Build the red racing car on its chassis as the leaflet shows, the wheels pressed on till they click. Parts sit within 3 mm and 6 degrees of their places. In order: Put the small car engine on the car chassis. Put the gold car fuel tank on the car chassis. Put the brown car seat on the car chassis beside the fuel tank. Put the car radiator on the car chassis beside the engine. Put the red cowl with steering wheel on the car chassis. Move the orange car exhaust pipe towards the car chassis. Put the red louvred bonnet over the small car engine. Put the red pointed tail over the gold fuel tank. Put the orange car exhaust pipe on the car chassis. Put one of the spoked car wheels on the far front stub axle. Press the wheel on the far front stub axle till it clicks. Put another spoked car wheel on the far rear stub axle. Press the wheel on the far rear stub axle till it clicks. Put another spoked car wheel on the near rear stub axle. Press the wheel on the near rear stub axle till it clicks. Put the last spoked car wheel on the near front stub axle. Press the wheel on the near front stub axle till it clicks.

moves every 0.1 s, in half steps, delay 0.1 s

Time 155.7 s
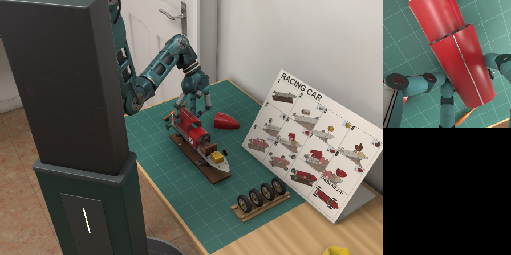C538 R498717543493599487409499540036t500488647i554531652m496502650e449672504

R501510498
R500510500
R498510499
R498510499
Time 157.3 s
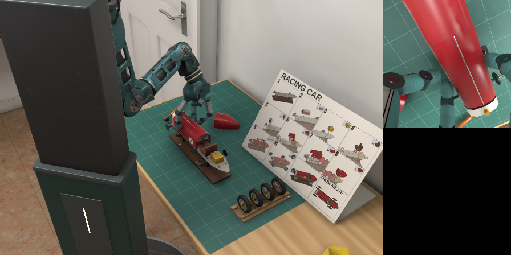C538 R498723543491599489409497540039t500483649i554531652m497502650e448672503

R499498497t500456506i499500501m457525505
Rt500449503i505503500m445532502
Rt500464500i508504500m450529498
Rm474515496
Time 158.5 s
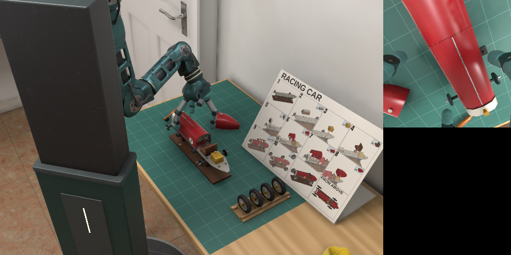C538 R498723542491599489409497540120t500432653i560534653m441534652e448672503

hold
R500486500
R502470501504504500500t500503500i498499500m503499500
R507456504514516499500t500509500i493496500m507496500
R513448505526530499500t500511500i490494500m510494500
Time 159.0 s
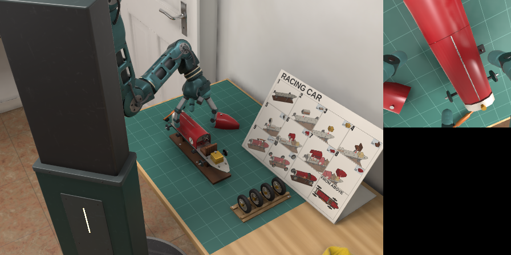C538 R498720543491599490409496541120t500433653i559534653m441534652e448672503

R516454507537546501500t500502500i499500500m501499500
R519466511546558502500t500501500i495497500m506497500
R522478513547566503500t500494500i498499500m502499500
R523486516546572504500t500501500m504498500
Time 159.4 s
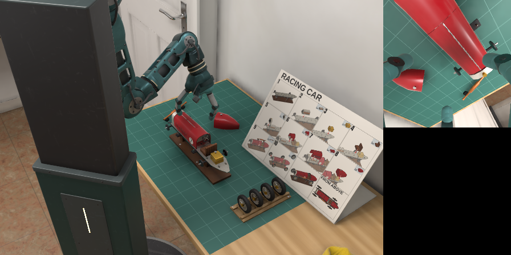C538 R501711545493598518426482565106t500439653i554531653m447531653e449672501

R520490517545572506500t500503500i497498500
R520492517543574507500t500506500i498499500
R520492517541576510500t500506500i492495500m508495500
R519494516539576512500t500501500i499500500m501500500
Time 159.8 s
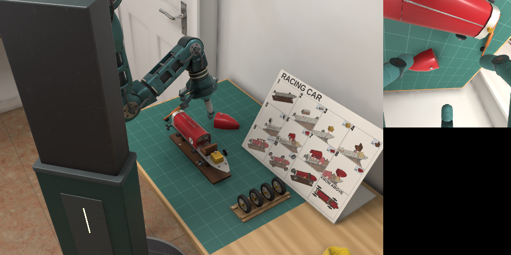C538 R506708550508586550468455583099t500441653i550529653m451529652e447672498

R520494517537578513500t500502500i496497500m504497500
R519494518533578515500t500499500i503502500m497502500
R519500518530578520500
R518508520525578524500
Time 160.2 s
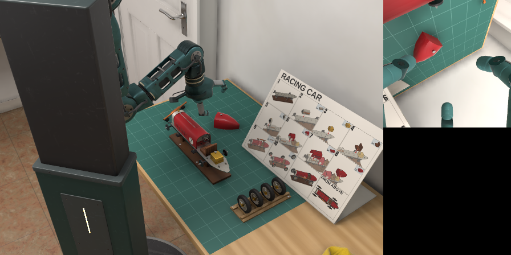C538 R511706554533573560519433571092t500444653i546527653m454526653e444673496

R520516521520578528500
R521524519517578534500
R523528521515578534500
R523528521512578538500
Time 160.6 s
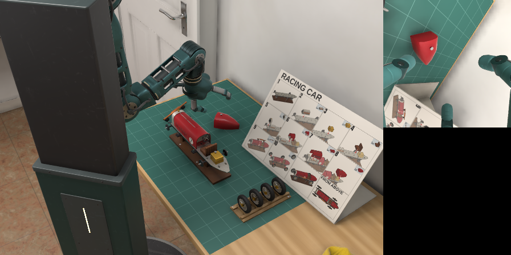C538 R515709558550573547565432535096t500443653i549528653m452528653e447672498

R521528519510578538500
R522528518510576538500
R521528519507576539500
R524528519505576543500
